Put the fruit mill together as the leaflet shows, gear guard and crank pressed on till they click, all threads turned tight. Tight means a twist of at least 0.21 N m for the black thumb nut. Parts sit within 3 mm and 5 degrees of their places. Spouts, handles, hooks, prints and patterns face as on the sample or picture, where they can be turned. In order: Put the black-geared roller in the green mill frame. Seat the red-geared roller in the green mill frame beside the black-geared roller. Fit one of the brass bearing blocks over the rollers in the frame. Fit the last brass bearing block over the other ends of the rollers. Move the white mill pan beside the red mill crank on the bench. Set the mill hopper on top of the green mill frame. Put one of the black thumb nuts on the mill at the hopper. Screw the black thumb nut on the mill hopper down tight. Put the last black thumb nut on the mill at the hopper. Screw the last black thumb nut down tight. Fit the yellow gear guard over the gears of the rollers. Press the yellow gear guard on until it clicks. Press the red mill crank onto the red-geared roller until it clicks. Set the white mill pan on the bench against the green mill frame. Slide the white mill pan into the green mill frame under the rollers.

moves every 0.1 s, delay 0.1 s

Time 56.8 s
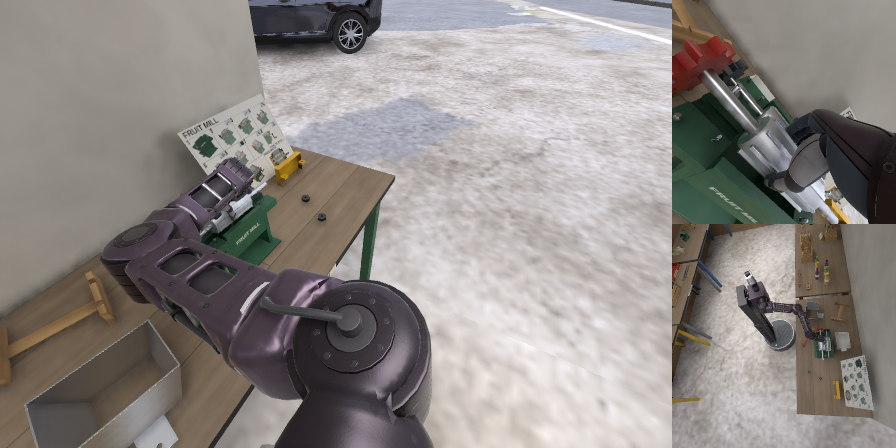C544 R425626389502598520411492545044t511510604i518567605m503567606r490571603l477561592e441573307 E424544

hold
hold
R503496497500500497500t501530493
R504498497499500493500
R504501497499501492500
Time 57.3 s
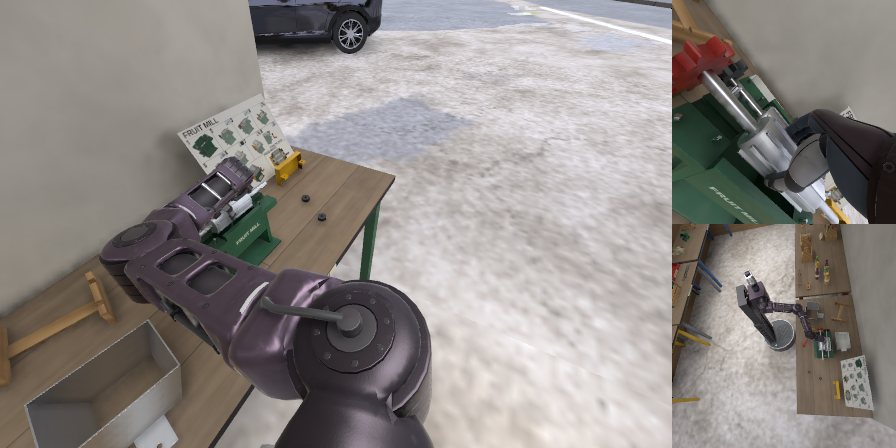C544 R426626389503598520411493545044t511510604i518567605m503567606r490571603l477561592e441573306 E424544

R504502497499501493500
R503504497500501495500e501502503
R502506498500500498500e502502502
R501508498e503505503
R501512499e504508503
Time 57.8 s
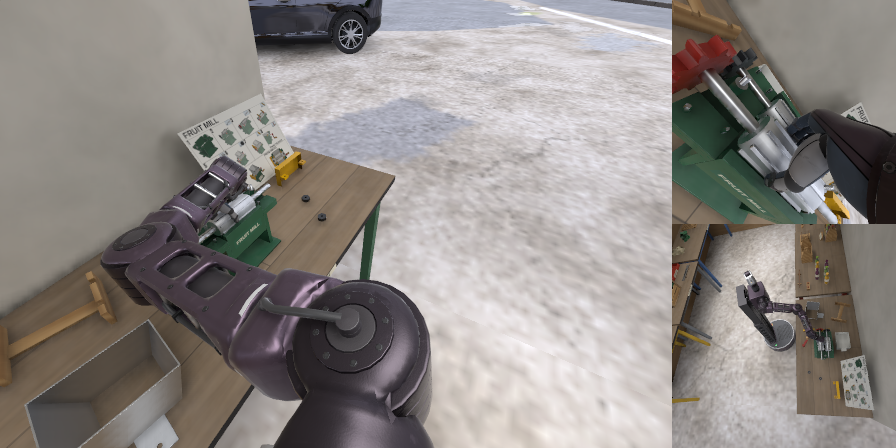C544 R427628389513597519411503546044t510511604i518567605m504567606r490571603l477561592e441574307 E424544

R502515500t504530493r501496499e504509502
R502517500t506530493r500496499e503508502
R502518501
hold
hold
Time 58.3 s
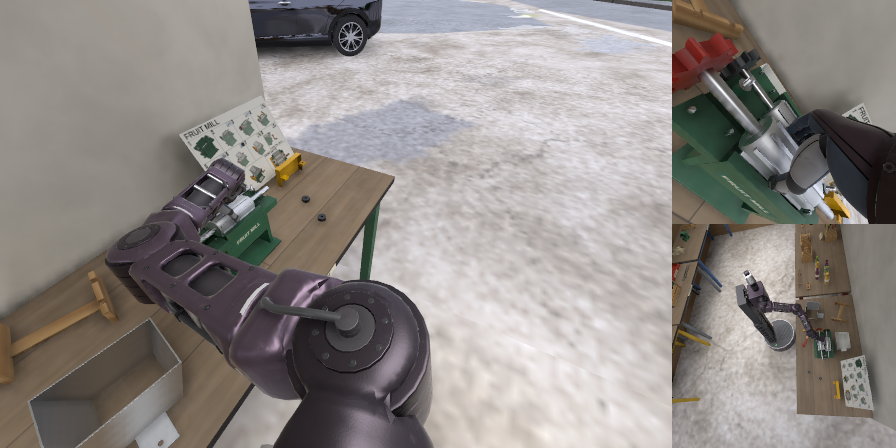C544 R426629390515597519411505546044t506511603i518567605m503567606r490571602l477561592e441575310 E424544

hold
hold
R503511502
R503506502
R503500502
R502494500
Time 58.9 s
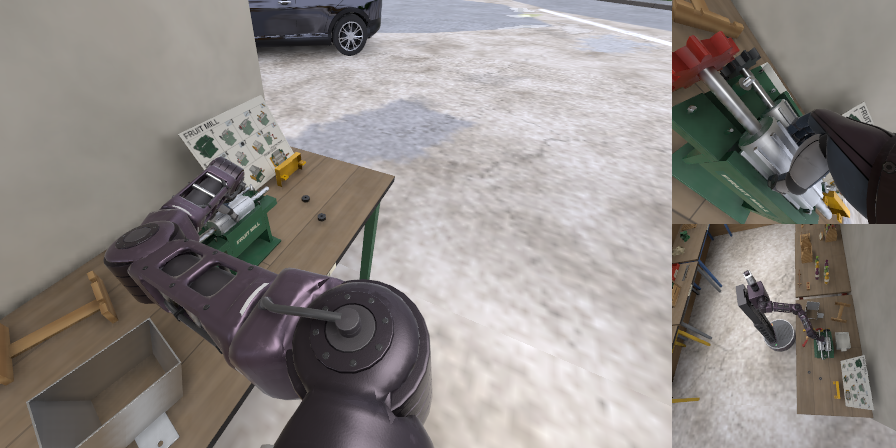C544 R427629390515597518411505546044t508511604i518567605m504567606r490571602l477561592e442574309 E424544

R502489499
R501485498
R501486497t500529493r500496500
hold
R501494498
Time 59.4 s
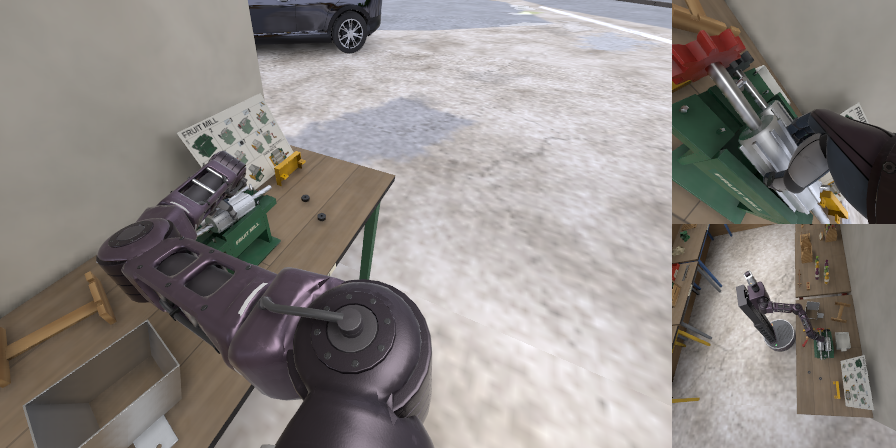C544 R427625389513598518411503545044t512511604i518567605m504567606r489570602l477561592e441572306 E424544

Rt499529493
R501496498
hold
Rt499529493r501497500
hold
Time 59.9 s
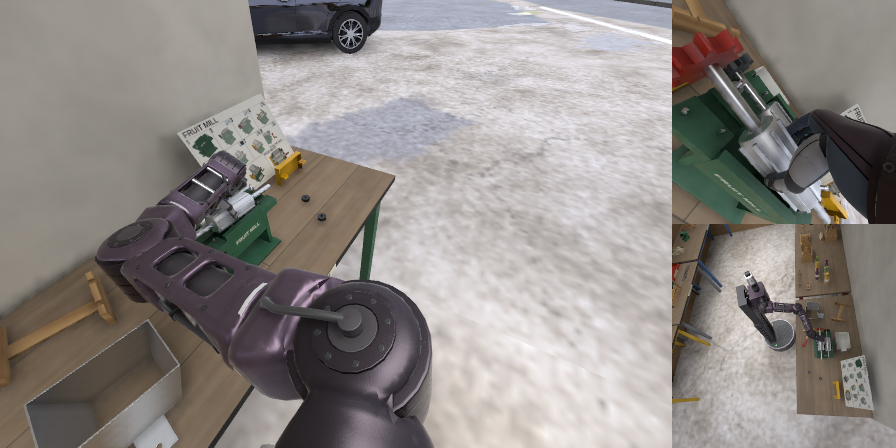C544 R427625388513598518411503545044t511511604i518567605m504567606r489570602l477561592e441572306 E424544

hold
Rt499529493
hold
R501496499
hold
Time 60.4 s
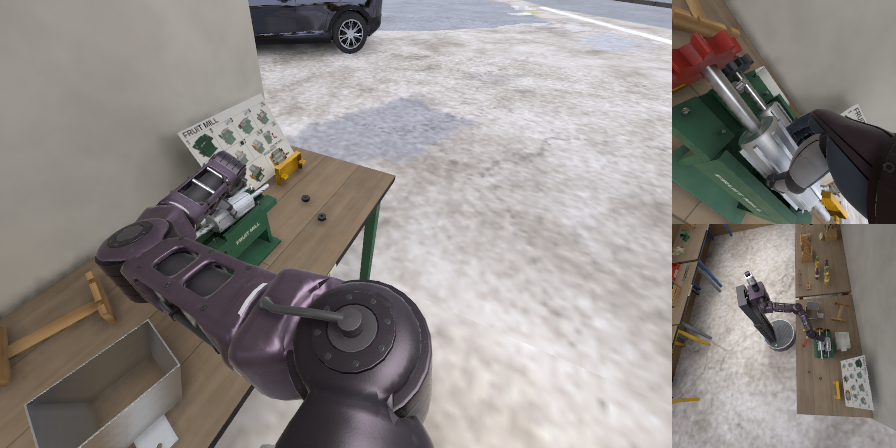C544 R427625388513598518411503545044t509511604i518567605m504567606r490571602l477561592e441572306 E424544

hold
hold
R499498498502501496500
R498501498504501492500
R497505497504501492500
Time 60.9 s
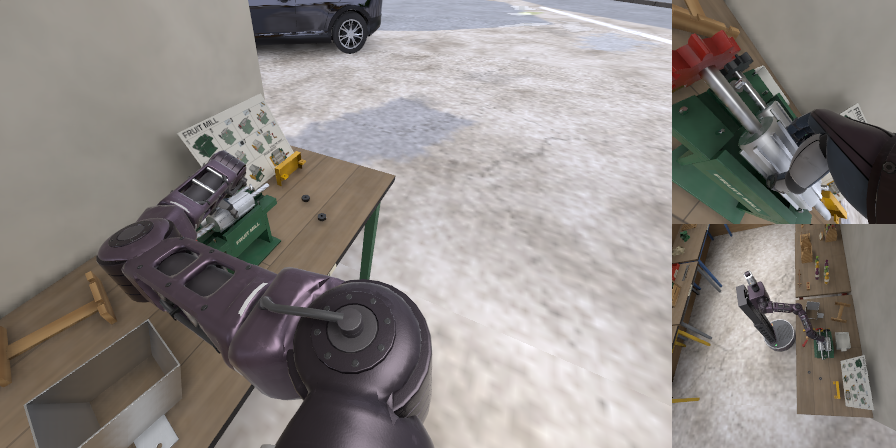C544 R427626389514597519411504546044t508511604i518567605m504567606r490571602l477561592e441573306 E424544

R498506497503501494500
R499506498
R501505498
R501502498
hold
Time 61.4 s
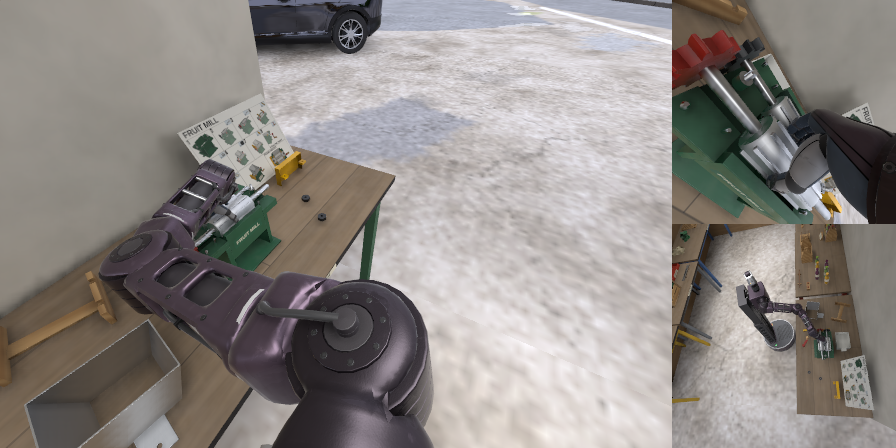C544 R426630389523595522413510547044t508511604i518567605m504567606r490571602l477561592e441576304 E424544

hold
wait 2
Rt500521496i500488499m501490498r500497500l500501500
Rt499516498i500491499m501491498r500498500
Rt499512499i500493500m500492498
Rt500508499i499494499m500493498r500499500
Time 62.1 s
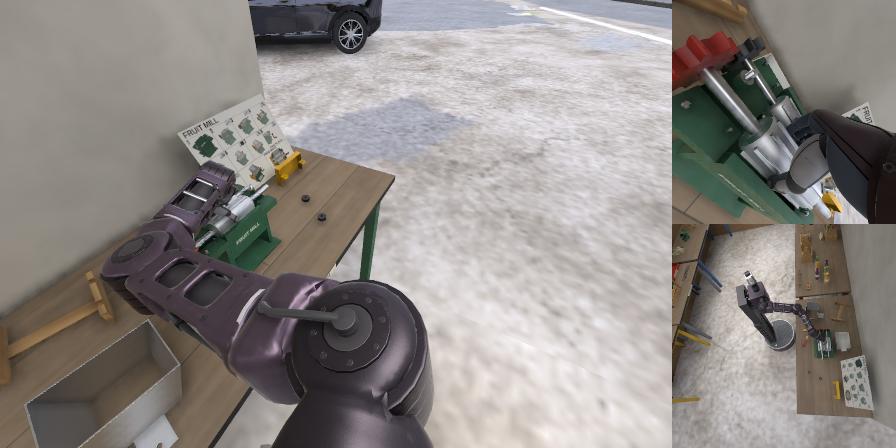C544 R426630389523595522413510548044t507511604i519567605m504568606r490572602l477561592e441576305 E424544

Rt501507500i499496500m500494499
Rt502505500
Rt502504500i500497500m500495499r500499500
Rt503503500
hold
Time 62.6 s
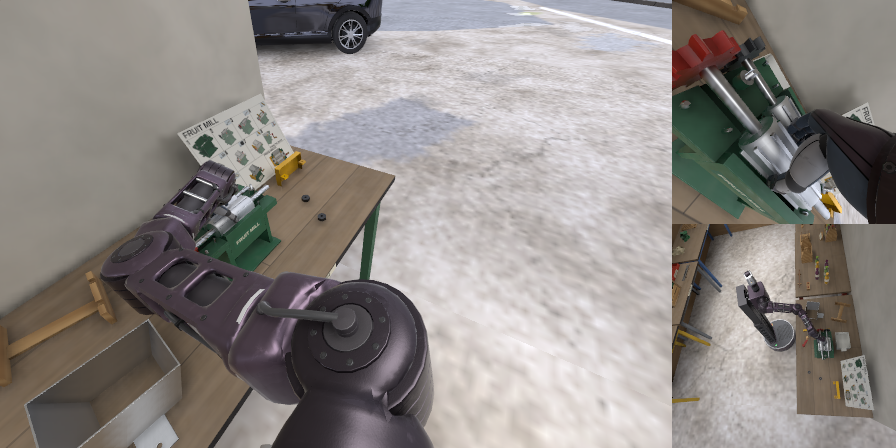C544 R426630389523595522412510547045t508511604i518568605m504568606r490572602l477561592e441576305 E424544

Rt503502500i500497500m500496499
R502497498t503501500i500498500
hold
hold
R501497497t503500501r499500500
hold
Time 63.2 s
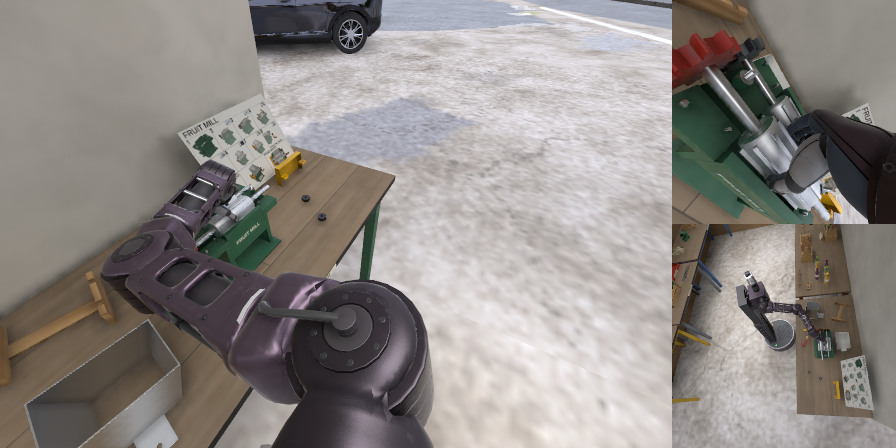C544 R426630389523595522412510547045t509510604i518568605m504568606r490572602l477561592e441576305 E424544

R502500497t501500500i500499500m500498499r501500500
Rt500500499i500500501m500499500r501500500
Rt500498500i500502500m500502500r501502500l500502500
Rt500497500r500501500
hold
hold
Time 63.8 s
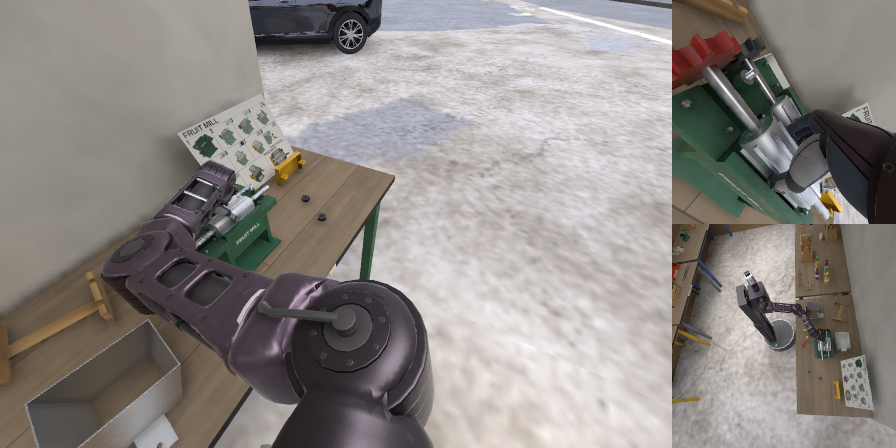C544 R426630389523595522413510547045t508512604i518570606m504569607r490574602l477563592e441577305 E424544

Rt501493500i500503500m500503500r500503500l500503500
Rt501492500
R501500499500500500500t501491500i500504500m500504499r500502500
Rt501489500r500497500
Rt502488500i500505500m501505500r500496500
Rt502487500m501505500
Rt502486500
Rt502485499i500506499m501506499r500498500
Rt502483499
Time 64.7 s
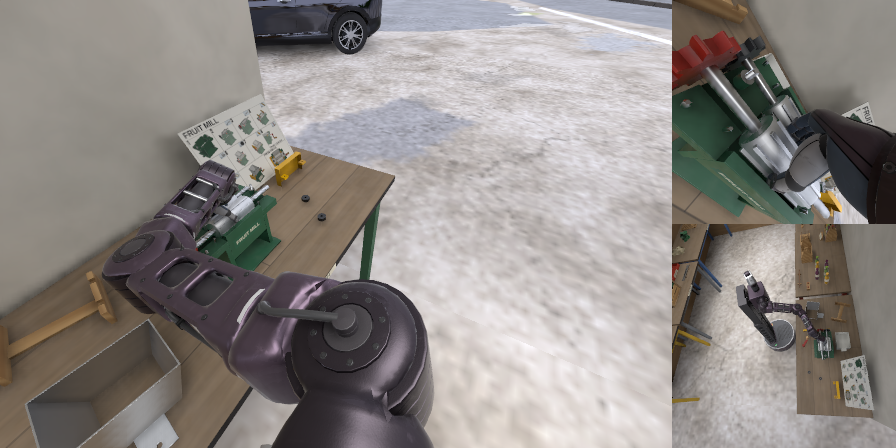C544 R426630390523595522413510547046t508512604i518570606m504570606r490574602l477566592e441577305 E424544

R501500498t502482498i500507499r500497500
Rt502481498m500507500
R501499498t502480498m500507500e499496501
Rt502480498i500508499m500508500
Rt506484500i499503500m499503500r499499500l500504500
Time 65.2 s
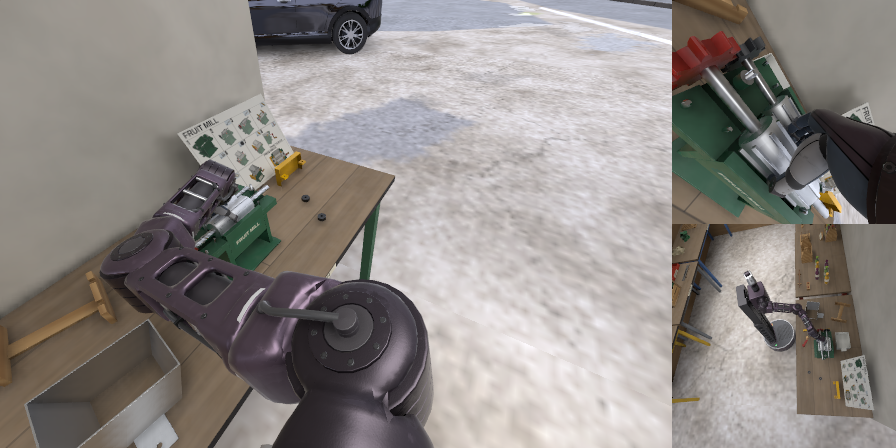C544 R426630389523595522412511547047t508511603i518570605m504570606r490573602l477566592e441576305 E424544

R501499498t505496501i499498500m499499499l500501500
Rt505502501i499495500m499497499r500499500l500499500
Rt505505500i500494499m500497499
Rt504504501i500495500
Rt504500501i500497500m500498500
R501497498t504498500r500499500
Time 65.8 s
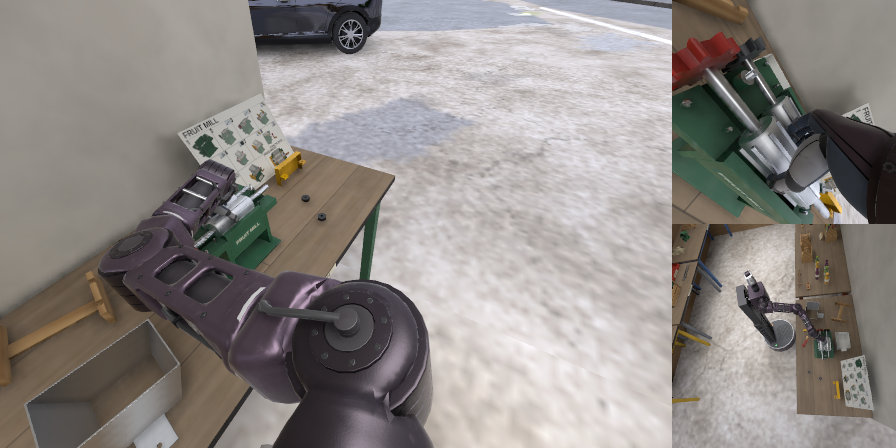C544 R426630389523595522412511547046t508511604i518570605m504570605r490573602l477566592e441575305 E424544

Rt503496500i500498500m500499500
R501496498
R501495498t503495500i500499500
R501494498
Rt503495500
Rt502495500m499500499
hold
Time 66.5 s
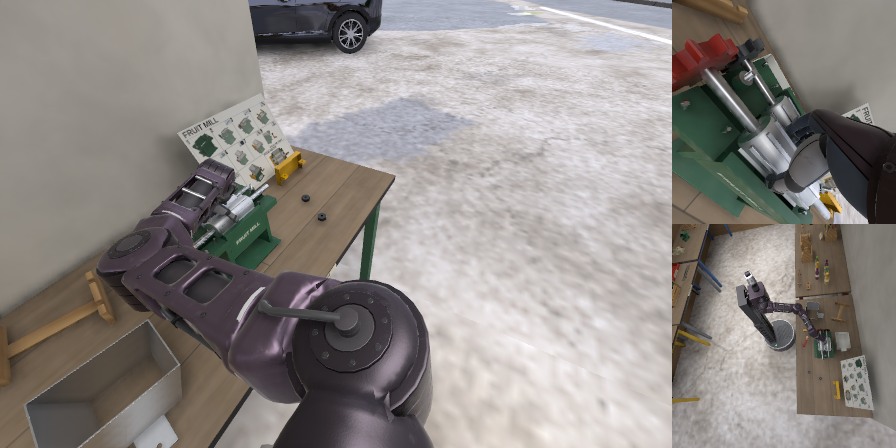C544 R426629389523595522412511547048t510510604i518570605m504570606r490573602l477566592e441575305 E424544

hold
R501495499t501499501i500497500m500498500
R501496500t501501500
R502496499t500501500i500499500m500499500r500499500
R503496498t500499500i500502500m500502500r500502500l500502500
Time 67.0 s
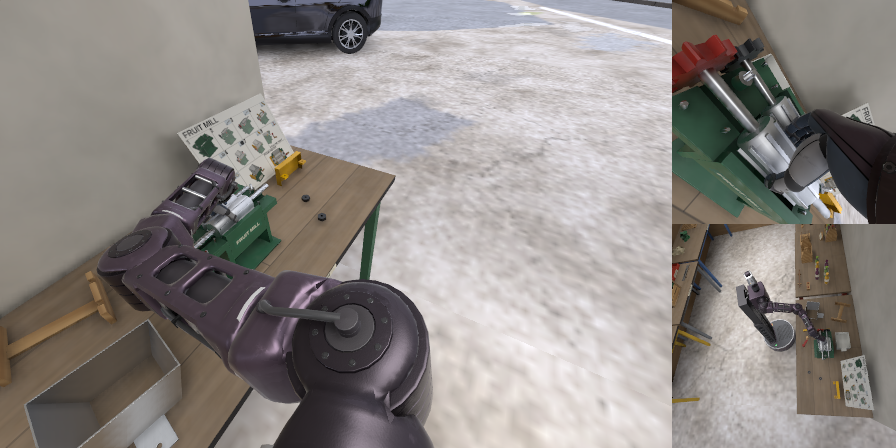C544 R426629389523595522412511547048t510510605i519570605m504570606r490573602l477566592e441575305 E424544

R504496498t499496500i500504500m499504500r500504500l500504500
R504496497t499495500i500504500m499505500r500505500l500505500
Rr500503500
R503496498t499492500i499503500r500501500
Rt499490499m499502499r500497500
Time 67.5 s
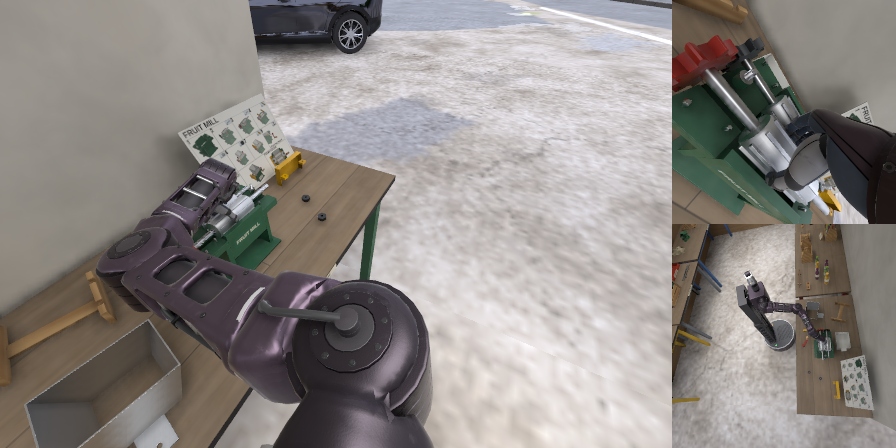C544 R427629389523595522413511547049t511513605i519574606m504574606r490578602l477571592e441575305 E424544

Rt499488499m499502499
Rt499486499m499502499
Rm500500499l500502500
Rt501499500i500499500m500499500l500505500
Rt502503501
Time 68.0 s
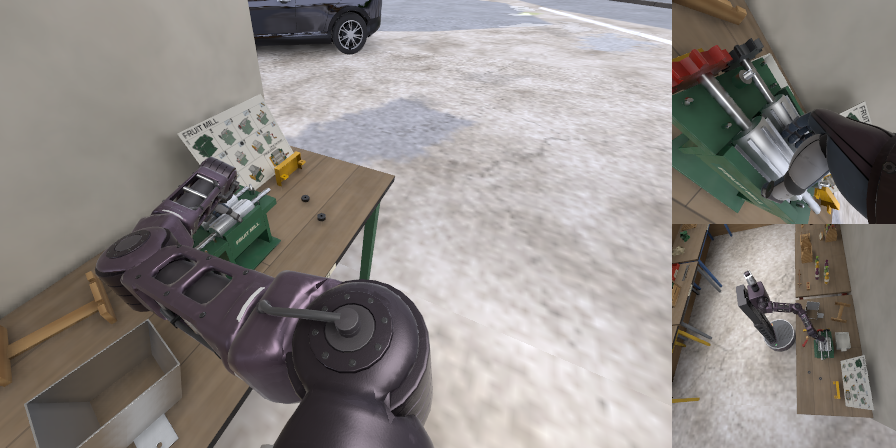C544 R427628389523595522413510547063t509500604i518576606m503576605r490575602l477573592e440575305 E424544

Rt503504501
R499500498l500501500
Rm500499500
R500500499
hold
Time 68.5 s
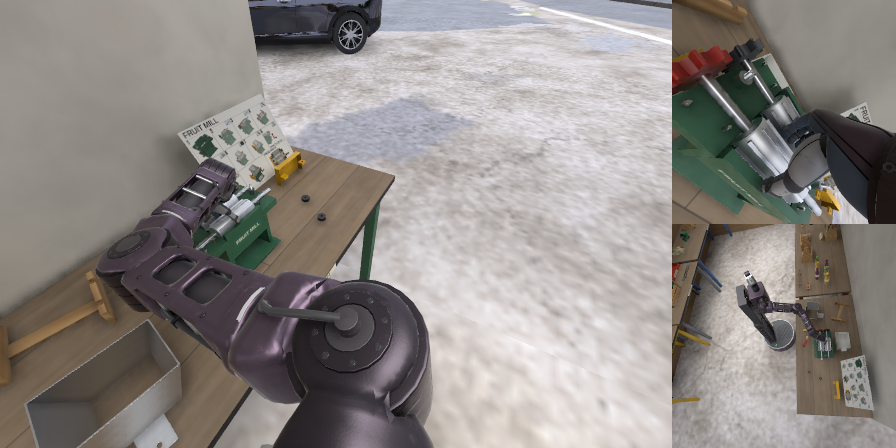C544 R427629389523595522413510547059t512504605i518575606m503575605r490575602l477577591e440575305 E424544

hold
R500494498
R499487497
R498478496
R498472496
R498474496
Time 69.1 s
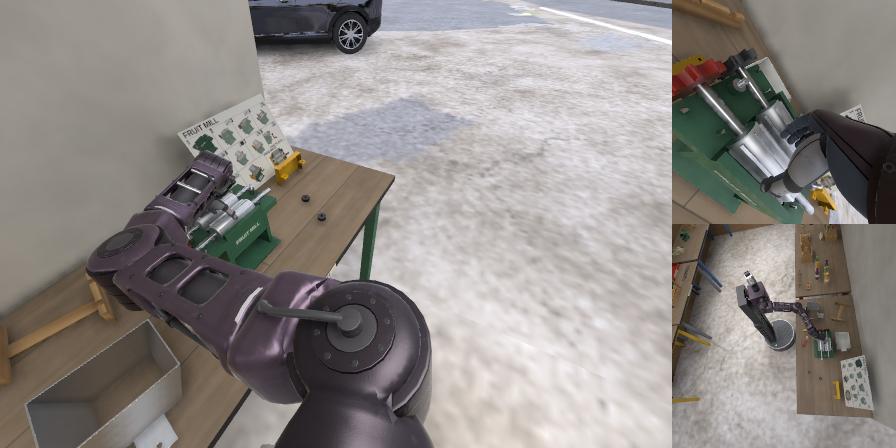C544 R426623389523595522413510547058t512504605i518575606m503575605r490575602l477577591e439573304 E424544

R498480497
R499489498
hold
hold
hold
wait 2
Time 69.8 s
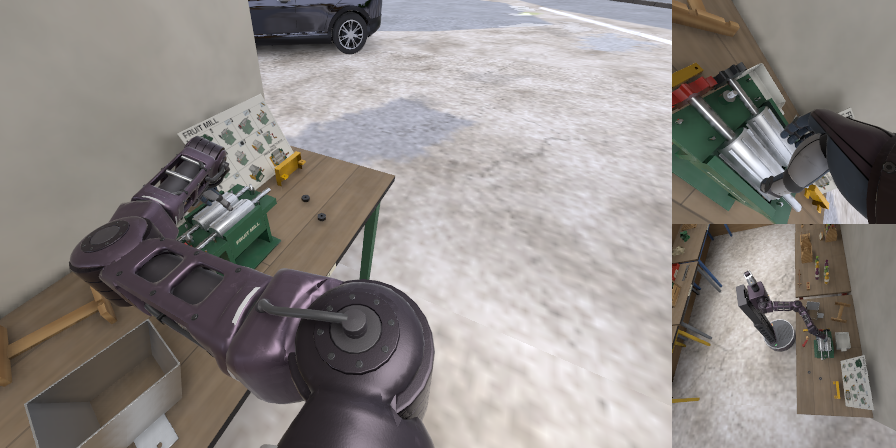C544 R425616388523595522413510547058t512504605i518575606m503575605r490575602l477577591e438569303 E424544

R502499498
hold
hold
R501498499
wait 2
Ri499501500
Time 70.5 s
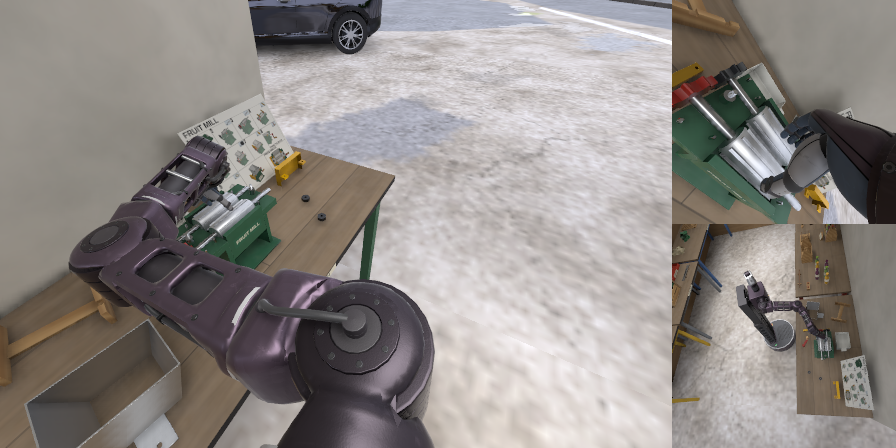C544 R426616388523595522413510547058t512504605i518575606m503575605r490575602l477577591e438569303 E424544

Rt500496500i498504500m500490498r500494499l500499500
Rt500491500i497509500m501472485r500476492l502484502
Rt500487499i496512499m501466469r501461472l505463491
Rt500489498i496510498m501473465r502466460l505458469
Ri498505498m501488475r502484465l502474458
Rr501497480l500494470
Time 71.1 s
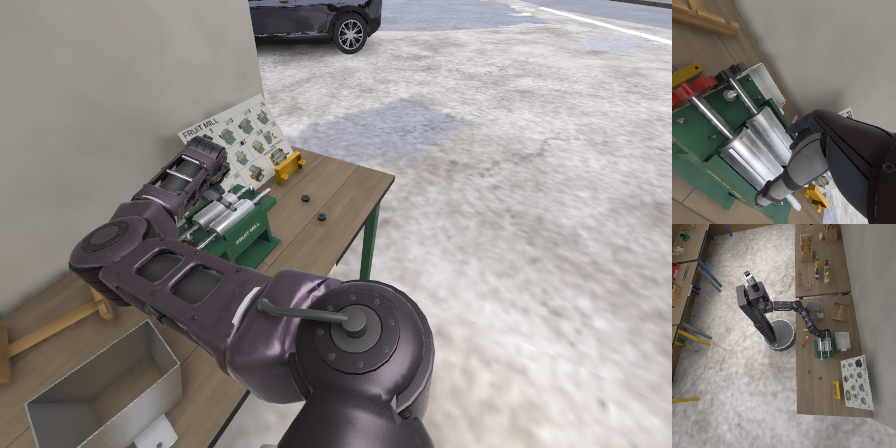C544 R426616388523595522413510547059t512491604i513588604m504538572r491534569l483532574e438569303 E424544

Rt500499500m501499494l499503487
Ri500501500m500500496r500500496l501500496
Rl501500496
hold
Rl500500499
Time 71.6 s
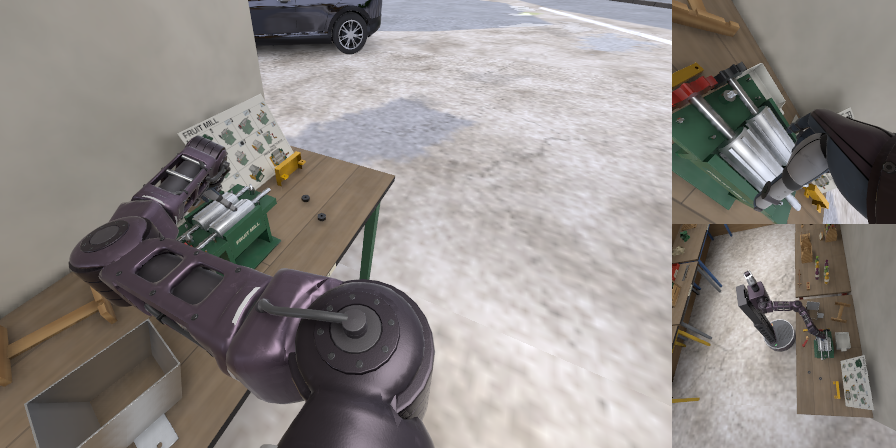C544 R426616388523595522413510547061t512489603i513590604m505536563r492534556l482532551e438569303 E424544

R499499495500503501500t500511501i500488501
R496498490499507504500
R491497481499514507500t500514501i500488501l500501500e490494480
R485497473498521511500t500512500i500487500
R481498467498526513500t500512500i500487500e485487463
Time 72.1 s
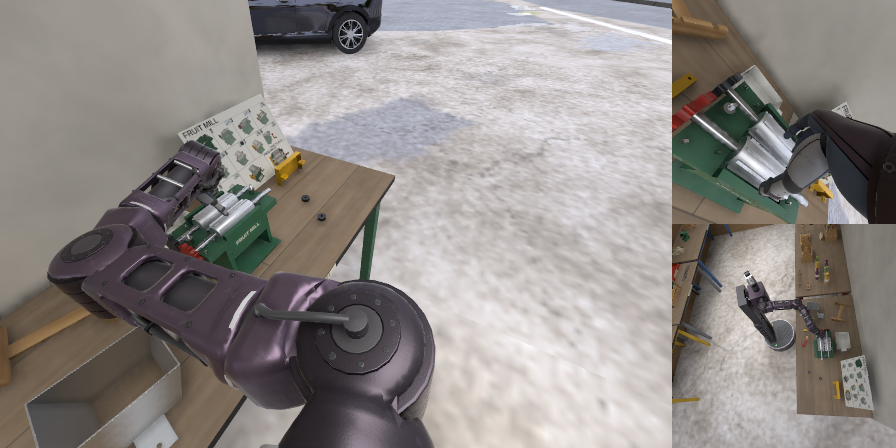C544 R423616383519596518419505559041t512502605i513576605m505536563r492534555l482533550e436568299 E424544

R480500464497528514500t500502500i500498500e486478462
R478502462497528514500t500507500i500495500m500500499r500500499l500500499e488466463
R477505461497528514500t500502500i500497500r500499500e492463467
R476509460497528514500
R476513460497529514500t500499500i500499500r500500501
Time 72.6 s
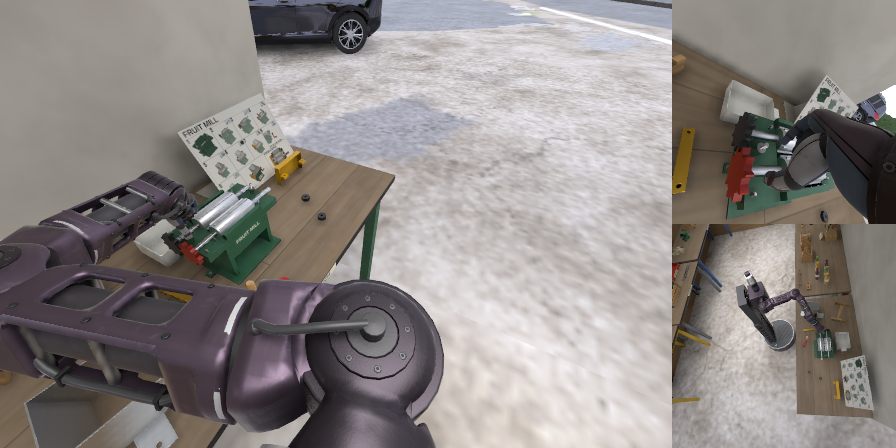C544 R411618365501600508456493590026t512512605i513565605m505536562r492534555l482533550e430556280 E424544

R478521463497527512500t500505499i500495499r500501500
R479523469498524512500t500503500i499500500m500500501l500500501
R481525475498521511500t500505500i500496500m501500500l501500500
R485534482498522512500t500499500i500502500m500500501e500511500
R489547488498525513500t500499500i500501500r500499500e502533501
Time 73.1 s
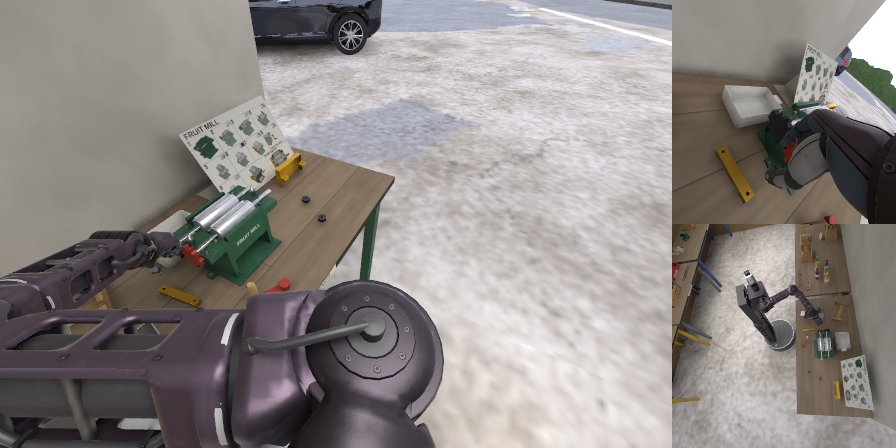C544 R400630350484598507498493600021t513516604i513562605m505536562r492534555l482533550e429557268 E424544

R495551498498524513500e505546504
R504551505498521511500e507549510
R507537510498516509500e507533516
R506524509499511506500e506521513
R504512506500506503500l500500501e503510510
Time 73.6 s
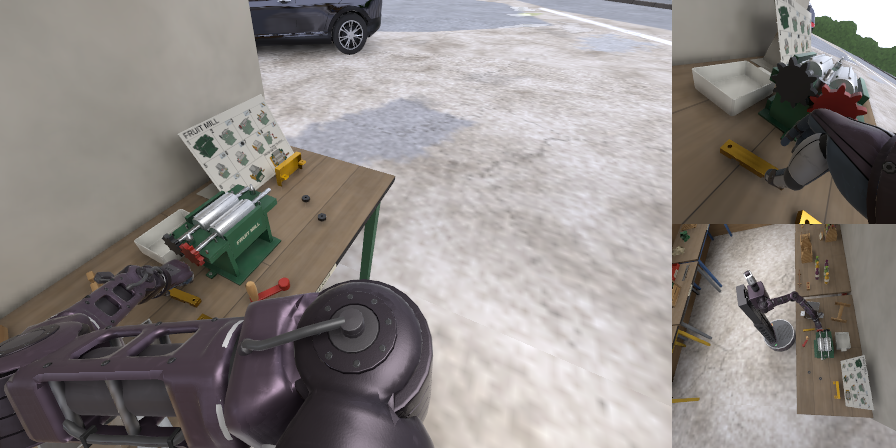C544 R399652351469595511533499595023t512515604i513564605m505536563r492533555l483533550e431574271 E424544

Re501502506
R501500500500501501500
hold
hold
R498506499e501505505
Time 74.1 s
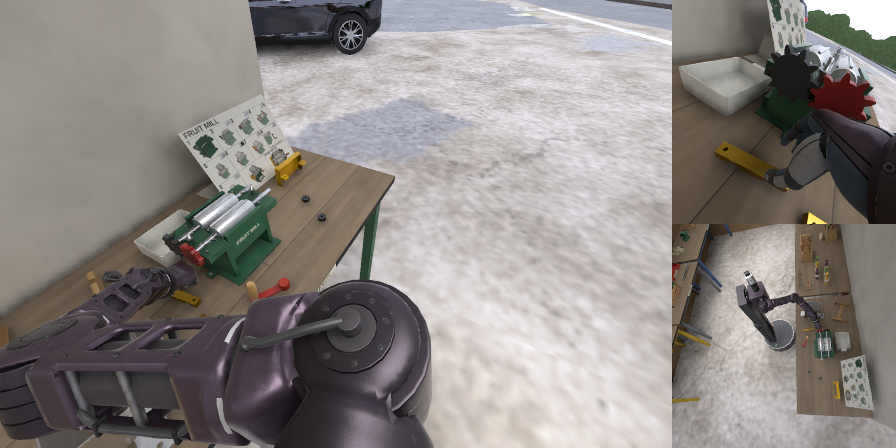C544 R400654352468594512536500593023t512515604i513564605m505536563r492533555l482533550e432577274 E424544

R496514500e504512509
R494520502e507518513
R494521503e509521514
R494520501e509520514
R494517501e510517514
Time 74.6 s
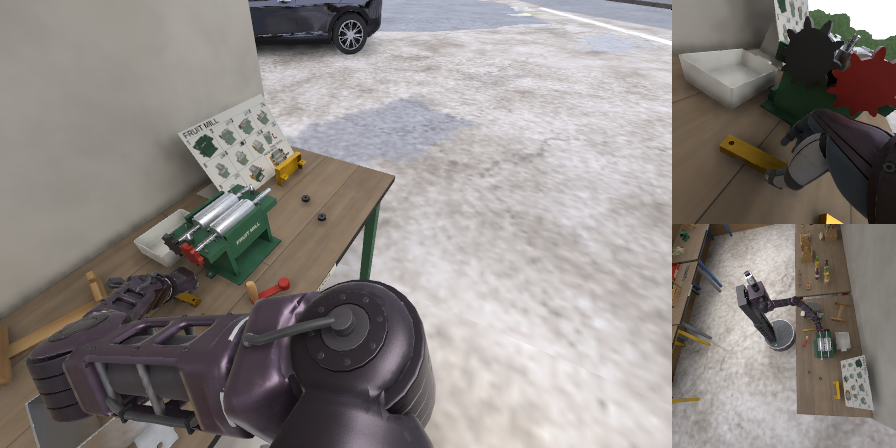C544 R397662353468594512536500593023t512515604i513564605m505536563r492533555l482533550e435582279 E424544

R495513501
R497511501
R499507500
hold
hold
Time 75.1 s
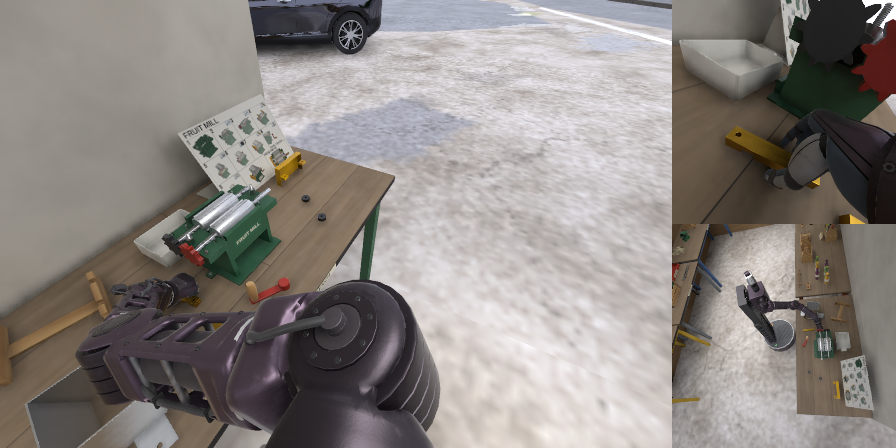C544 R395668354468594512536500593023t512515604i513564605m505536563r492533555l482533550e439590284 E424544

Rt500505500i500495500
hold
Rt500505500
Rt500504500i500496500
Rt500504500i500496500
Rt500504500i500496500
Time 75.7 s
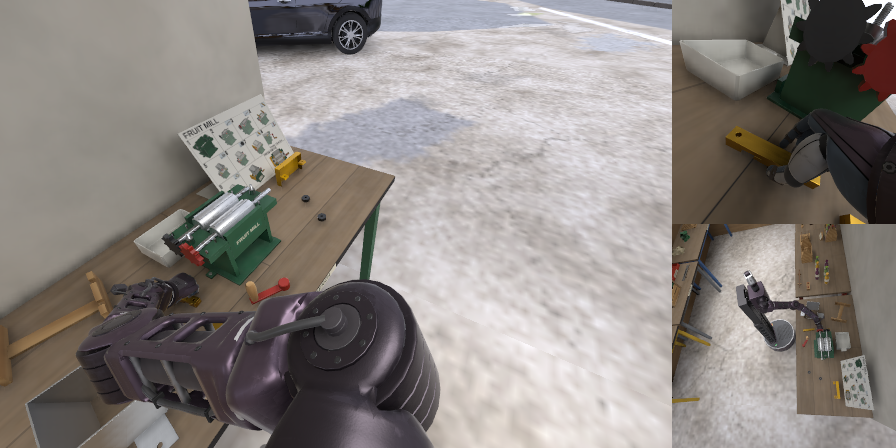C544 R395668354468594512536500593015t513520604i513559605m505536563r492533555l482533550e439590284 E424544

Rt500504500i500495500
Rt500499500i500496500
Rt500499500i500495500
Rt501507498i501494498m500500499l500500499
Rt502519494i503484494m500500498r500501498l500500498
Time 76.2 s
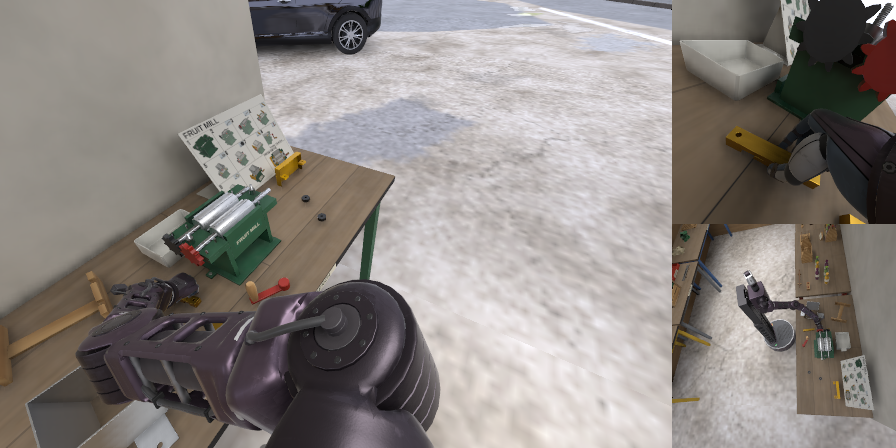C544 R395668354468594512536500593012t512521605i513554606m505536563r492533555l482533550e439590284 E424544

Rt503529489i505475488m500500497r500500497
Rt503529488i505474487l501500498
Rt503529488m500500497r500500498l501500498
Ri505474487r500500498
Rm500500497r500500498l500500498
Rr500500498l500500498
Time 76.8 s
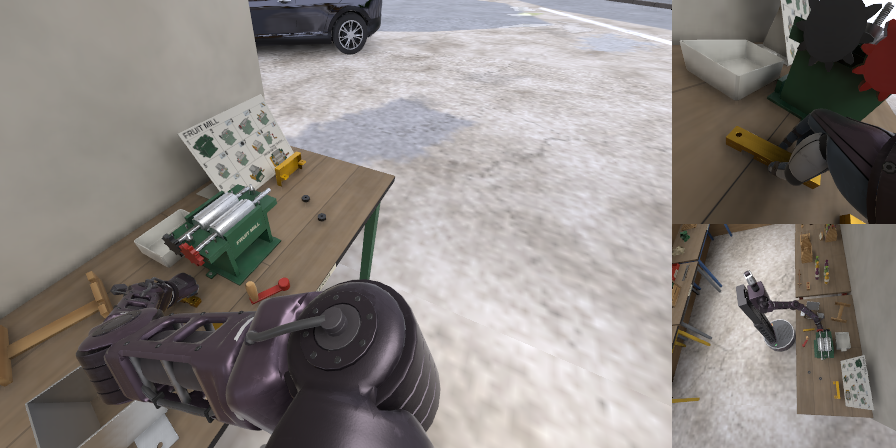C544 R395668354468594512536500593008t512524604i513552605m505537558r492534552l483533547e439590284 E424544

hold
R500495499m500500497r500500498l500500498
R500488499
R500476499e488475492
R501465499t505528488m500501498r500501499l500501499e484463491
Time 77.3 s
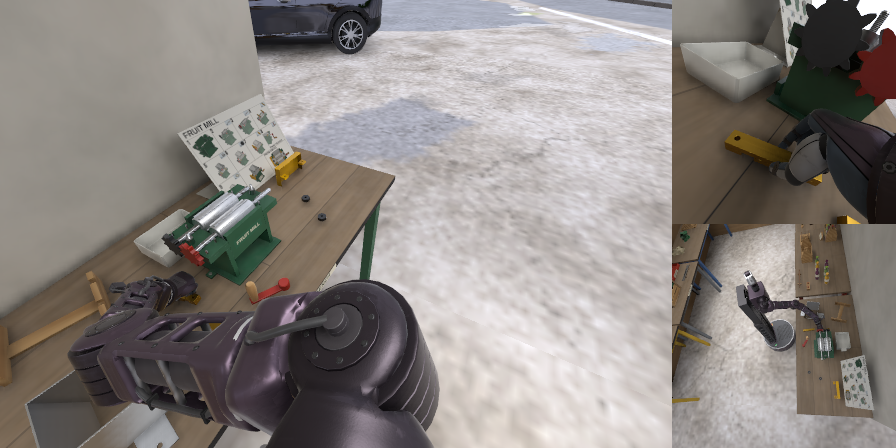C544 R395666354468594512536500593008t511524604i514552605m505537555r492533549l482533544e438588283 E424544

R501455498e483452491
R501449498e485450492
R501445498e488448494
R501443499r499501499l500501499
R501441499
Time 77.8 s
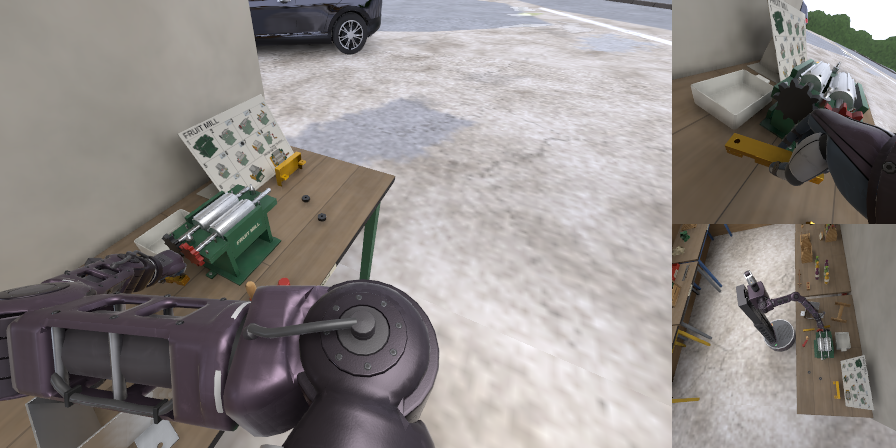C544 R395643354468594512536500593008t511524604i514552605m505538553r492534548l482534544e431566279 E424544

R501440499e500449496
R501442499e503451499
R501447498e506455499
R501456499e506465501
R501468499
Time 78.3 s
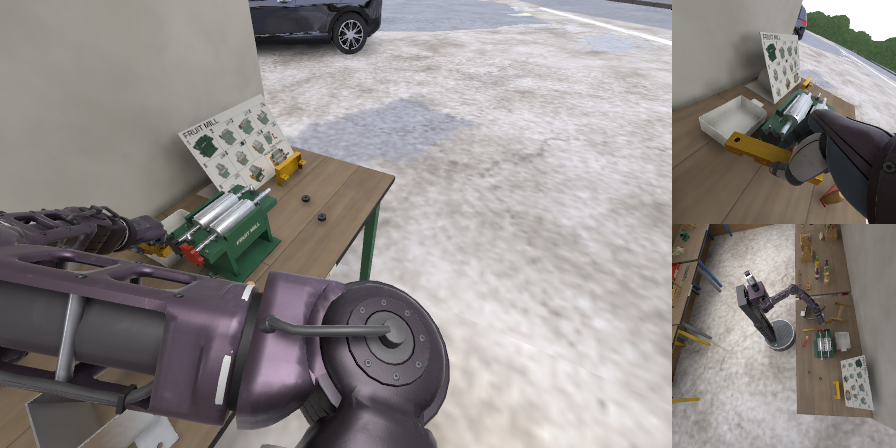C544 R395618354468594512536500593008t512524604i514552605m505538553r491535547l482535543e431542276 E424544

R501481499
R500490498
Rt506528488r500501499
hold
hold
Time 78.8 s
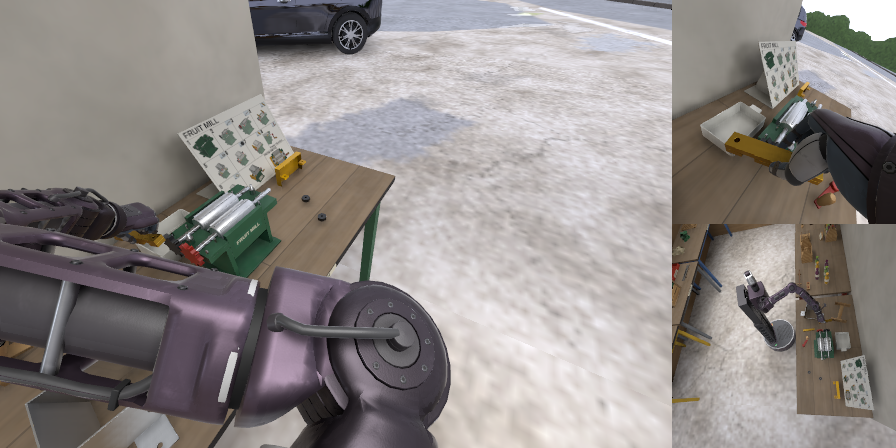C544 R395609354468594512536500593008t512524604i514552605m505538553r491535547l482535543e432535276 E424544

hold
B500496496
B498487485
B495473470
B492461456
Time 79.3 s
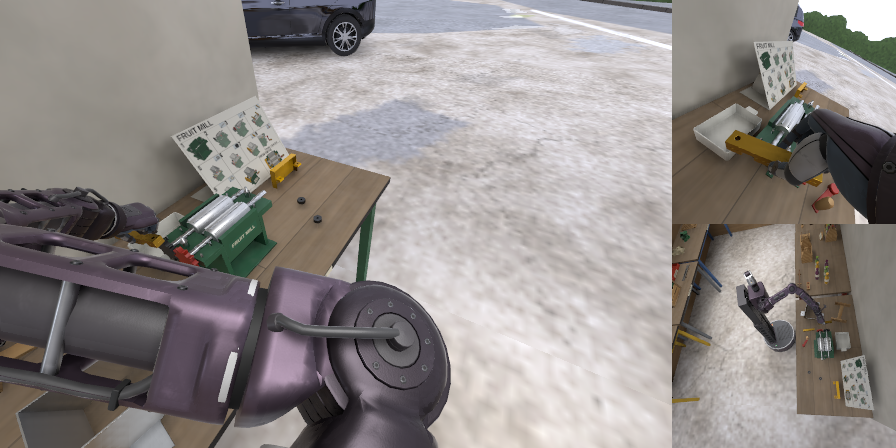C544 R395609354468594513536499593008t513524604i514552605m505538553r491536547l482535543e432535276 E424544

B490453447
B489450444
B490453447
B492461455
B494472467
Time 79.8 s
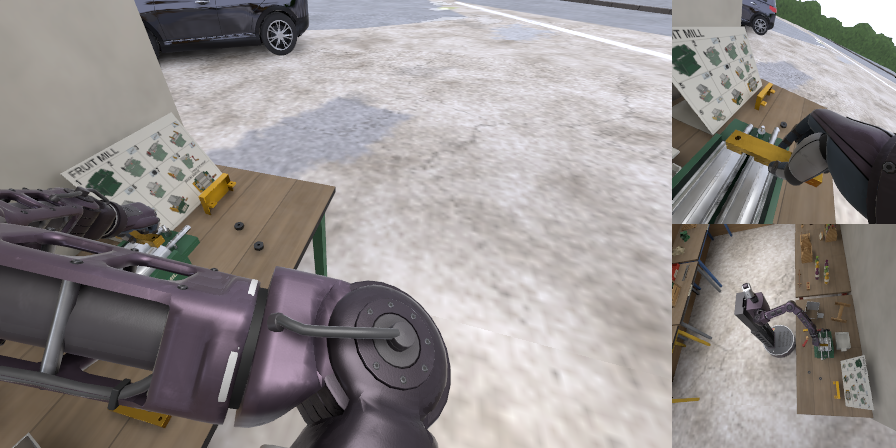C544 R395609353468594512536501593008t513524604i514552605m505538553r491536547l482535543e430535271 E424544

B497486484
R499497495
hold
hold
hold
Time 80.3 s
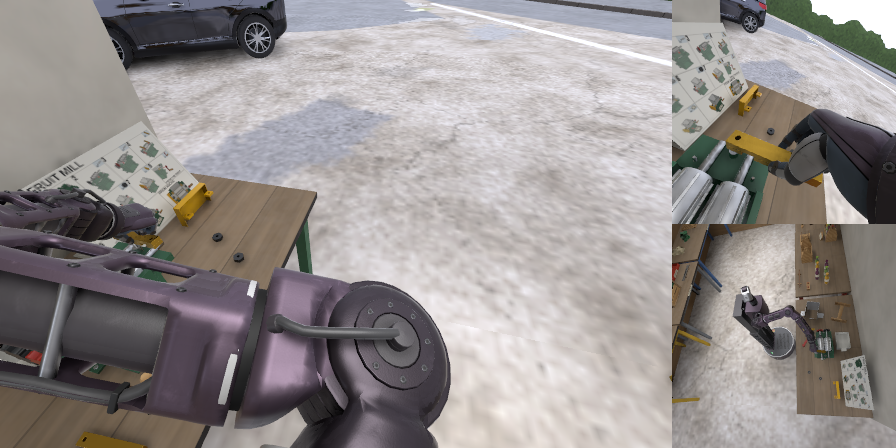C544 R395609353468594513536500593008t513524604i514552605m505538553r491536547l482535543e433535276 E424544

hold
hold
hold
hold
hold
